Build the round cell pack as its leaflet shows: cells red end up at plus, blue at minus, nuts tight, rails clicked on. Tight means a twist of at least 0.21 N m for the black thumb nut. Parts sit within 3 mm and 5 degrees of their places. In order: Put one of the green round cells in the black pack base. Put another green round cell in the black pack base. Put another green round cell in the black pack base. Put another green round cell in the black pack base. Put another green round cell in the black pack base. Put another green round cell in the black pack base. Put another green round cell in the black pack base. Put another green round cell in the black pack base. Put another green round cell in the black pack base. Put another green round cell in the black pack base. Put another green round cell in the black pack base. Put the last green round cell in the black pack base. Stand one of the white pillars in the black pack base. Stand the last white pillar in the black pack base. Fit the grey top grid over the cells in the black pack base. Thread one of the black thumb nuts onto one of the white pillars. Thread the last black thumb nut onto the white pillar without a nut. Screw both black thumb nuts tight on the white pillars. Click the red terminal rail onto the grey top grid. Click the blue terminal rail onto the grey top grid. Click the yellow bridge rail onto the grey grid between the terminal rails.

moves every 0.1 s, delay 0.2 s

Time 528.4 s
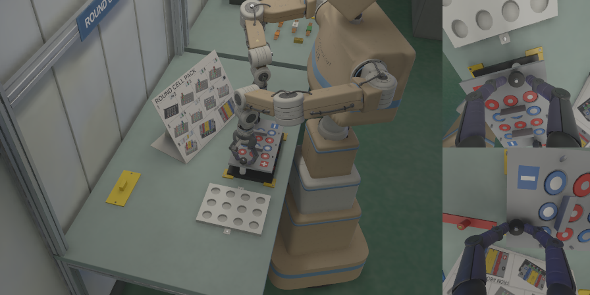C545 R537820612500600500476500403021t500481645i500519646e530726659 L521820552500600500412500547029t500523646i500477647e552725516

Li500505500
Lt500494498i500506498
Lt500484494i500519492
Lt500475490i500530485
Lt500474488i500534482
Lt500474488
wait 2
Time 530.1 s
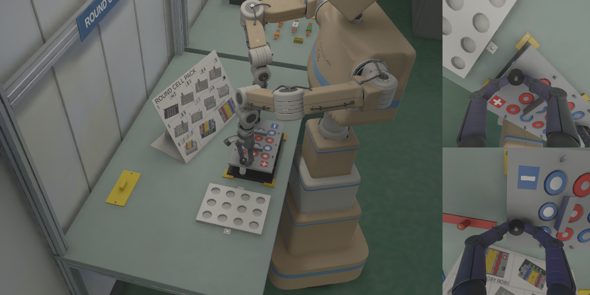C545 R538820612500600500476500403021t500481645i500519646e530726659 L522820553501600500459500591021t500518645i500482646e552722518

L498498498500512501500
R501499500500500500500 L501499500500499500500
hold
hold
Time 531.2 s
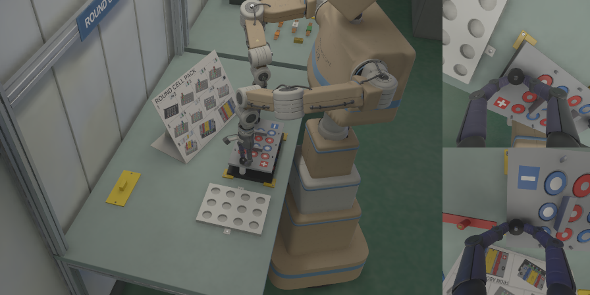C545 R537819612500600500477500403024t500479646i500520647e530726659 L522820553501600500464500593023t500520645i500481646e552721518

R505486518500481499500t500494500i500507500e497482515 L501495500t500506500i500494500
R506493526500474498500e497489522 L501490501t500506500i500494500
R506498530500469497500t500497500e498494525 L501486501i500496500
R507501531501467497500 L500481497500500501500
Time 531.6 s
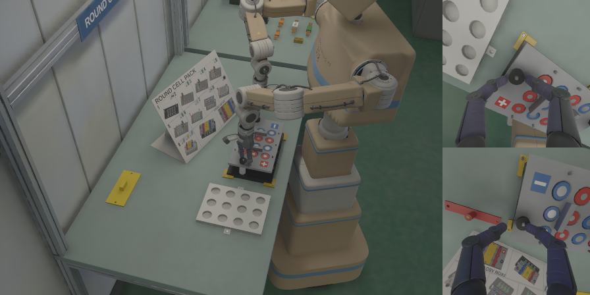C545 R539814619501600500501500400035t500474645i500525646e529718665 L522818552501600500465500593035t500526645i500475646e552720517

R507501532501467497500 L498478493
R507501531502467497500 L497475488499500502500t500500501
R507502530502467498500 L497473485499500503500
R508501530502467498500 L499471483500500504500
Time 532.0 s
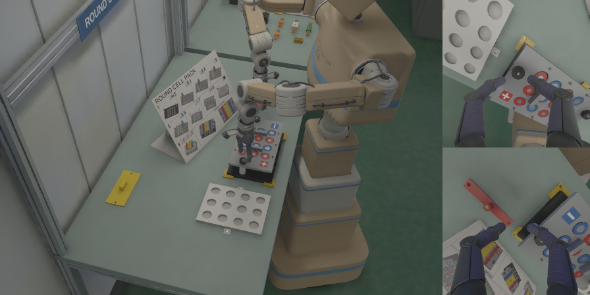C545 R542815635505600504555500416037t500473645i500527646e529717675 L521808549498600500465500594039t500528646i500473646e553714514

R508501531503467498500 L501470484500500504500
R507501531503466498500 L503470484499500503500
R507501530503466498500 L505471484499500503500
R507501529503466499500 L508470485499500504500
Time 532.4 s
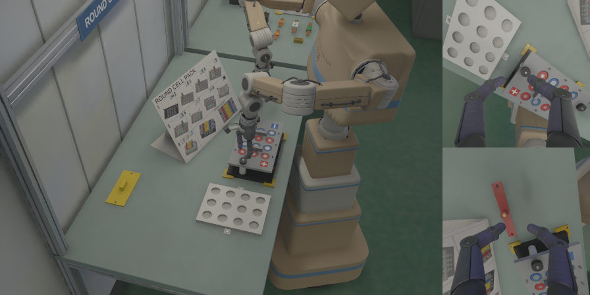C545 R544816648505599509588500453038t500473645i500527646e530716682 L520795542492600499465498594039t500528646i500473646e557705506

R506501526503467500500 L510471486499500503500
R505501521503467500500 L512471487499500503500e516475488
R504501516503467500500 L514471487499500503500e518473489
R502501509503467500500 L515472488499500503500e518479488
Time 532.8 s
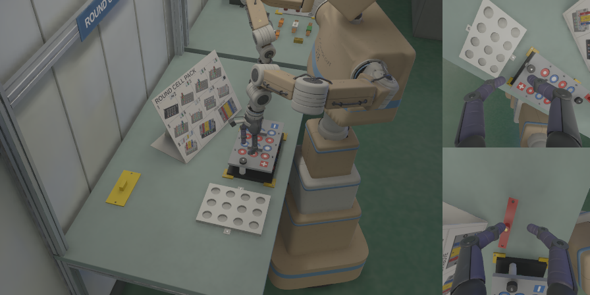C545 R546817658500599514600500496038t500473645i500527646e531716687 L524785536487599498465497594039t500528646i500473646e564696498

R501501504503467501500 L515472489500500503500
R499501499503467501500 L516473489500500503500
R498501494503467501500 L517474489499500503500e522478491
R496501489503468502500 L517474490499500503500e522478493
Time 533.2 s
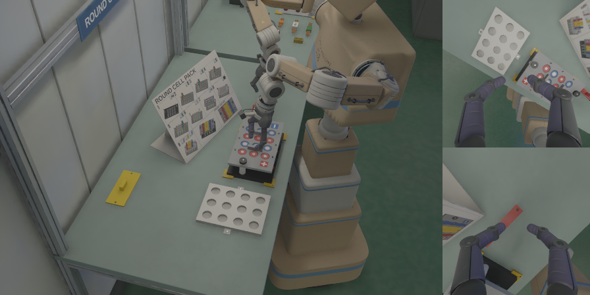C545 R546818660492598516589500545038t500473645i500527646e530717684 L530773531481598498465495594039t500528646i500473646e573688491

R495501484502468502500 L517475491499500502500e520486491
R493502479501467502500 L515479493499500502500e518490492
R493504477501470503500 L512483494e515490496
R495511483501479502500 L509487496500500501500e513490498
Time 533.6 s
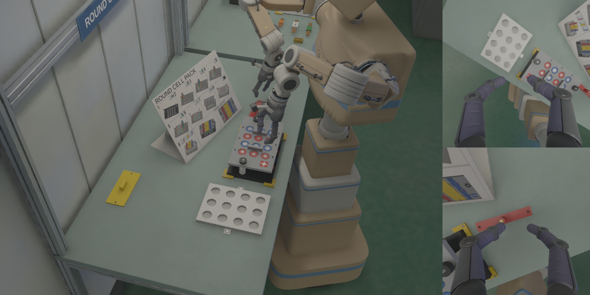C545 R543819653482598513557500582038t500473645i500527646e529718675 L537763527476597497466495594039t500528646i500473646e583680487

R497516490500488501500 L507490498e510492500
R499511496499495501500 Le504496501
hold
hold
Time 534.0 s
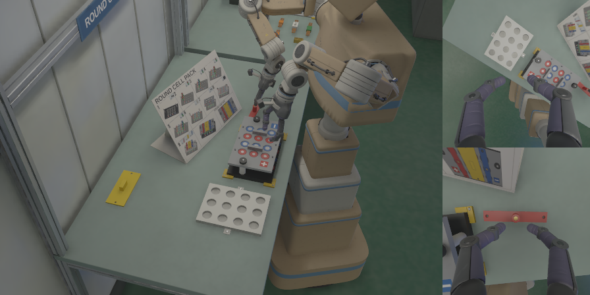C545 R541825647478597510538500592038t500473645i500527646e529723671 L539759526475597497466494594039t500528646i500473646e588677487

R502499501500500500500
R501500501t500503500i500497500
R500506501t500505499i500491498
R498513502t500503500i500497500
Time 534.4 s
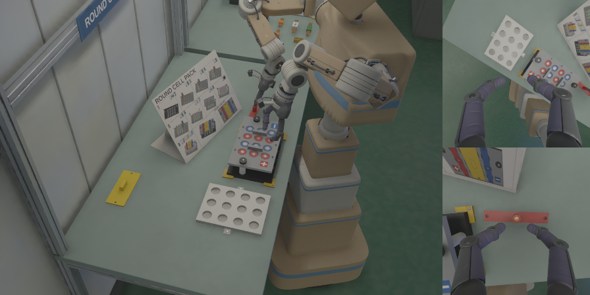C545 R541825648477597509538500592035t500474645i500526646e529723671 L539759525476597497466494594039t500528646i500473646e588677487

R496517503t500507498i500489497
R496518503t500498501i500501501e502521514
R497515502t500498501i500502501
R499511502i500505502
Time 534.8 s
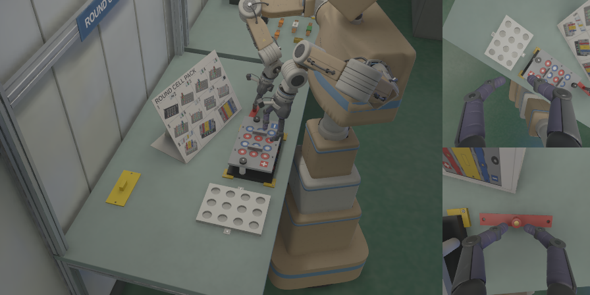C545 R539833648478597510538499592025t500478645i500519645e530730674 L539759526476597497466494594039t500528646i500473646e588677487

R500505501
hold
hold
hold
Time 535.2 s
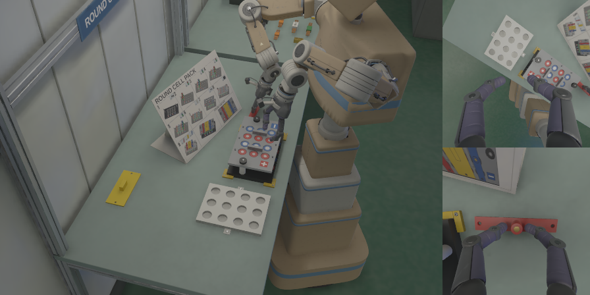C545 R539835649478597509538500592030t500476646i500523647e530733675 L539759526476597497466494594039t500528646i500473646e588677487

Rt500505500i500495500
hold
Ri500495500
Rt500505500i500495500
Ri500495500
Rt500505500i500495500
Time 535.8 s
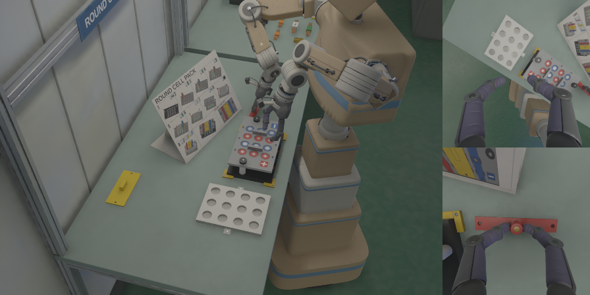C545 R538835649478597509538500592020t500481646i500518647e530733676 L539759526476597497466494594039t500528646i500473646e588677487

Rt500503499i500494498
Rt500511495i500482492
R501499501t500519491i500472485
Rt500521490i500470484
R501493501i500470484
R501483500
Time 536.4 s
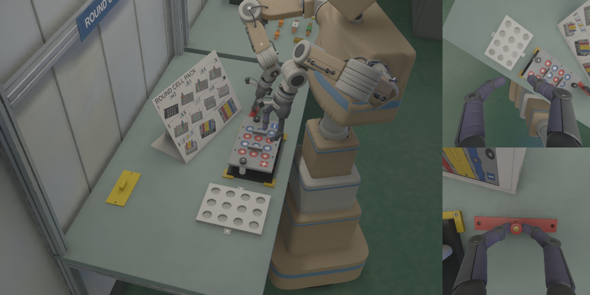C545 R538835649478597509538500592014t500485645i500515646e530733676 L539759526476597497466494594039t500528646i500473646e588677487

R499470497500498500500
R495458492500495500500
R488455484500490500500
R480462474500484500500
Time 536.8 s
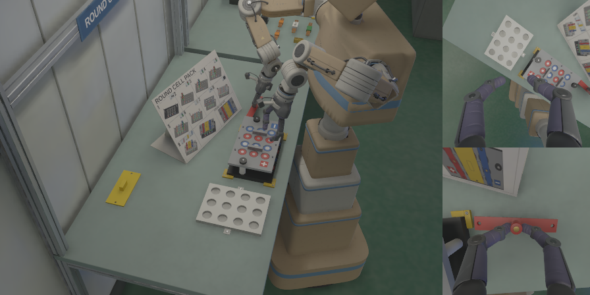C545 R537821646477597508533500594013t500485645i500515646e529724675 L539759526476597497466495594039t500528646i500473646e588677487

R477465466501478500500 L501498500
R478467462500476500500
R485468462500476500500
R493467462500475500500
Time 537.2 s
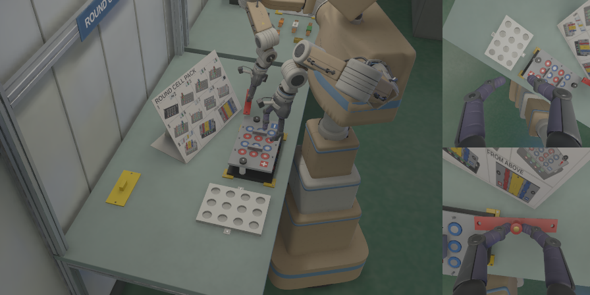C545 R528808633476597502506500600013t500485645i500515646e530711673 L539759525476597497466495594039t500528646i500473646e588677487

R501472468500479500500e505478486
R507481478499485500500
R508488488499491500500
hold
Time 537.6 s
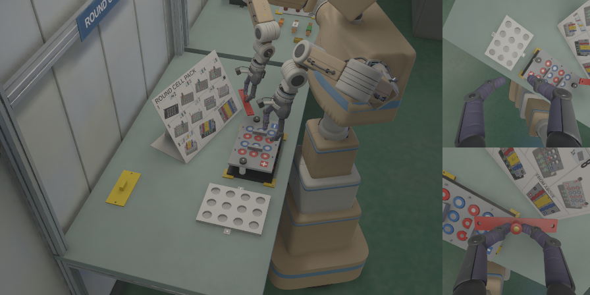C545 R528796618477597494473500596013t500485645i500515646e532702667 L539759525476597497466494594039t500528646i500473646e588677487

L501499502
hold
hold
hold
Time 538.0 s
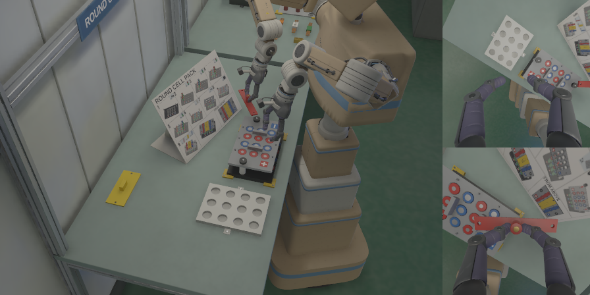C545 R528796618477597493472500596013t500485645i500515646e532701666 L539759525476597497466494594039t500528646i500473646e588677487

B500500501
B499498509
B497495525
B495492542
B493490554
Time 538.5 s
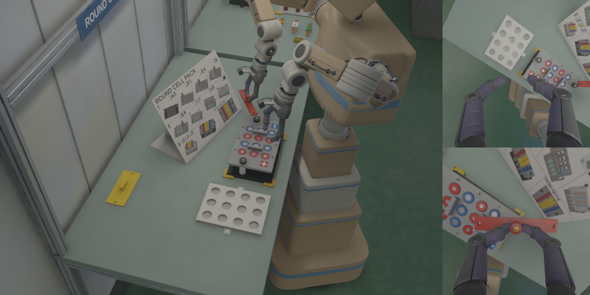C545 R528796616477597492469500595013t500485645i500515646e530701664 L542759524476597496462494592039t500528646i500473646e593677487

B492489562
B493488565
B493488563
B493490554
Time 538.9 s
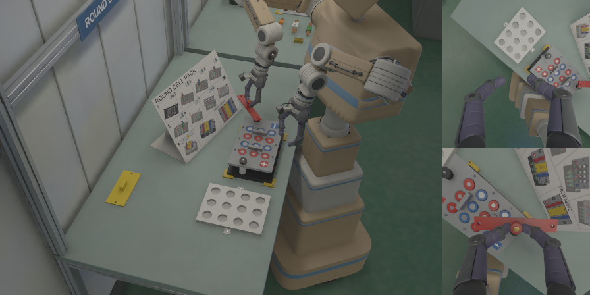C545 R529796606478597489455500589013t500485645i500515646e523701653 L558759518477597492449494586039t500528646i500473646e616677489

B495492541
B497495525
hold
hold
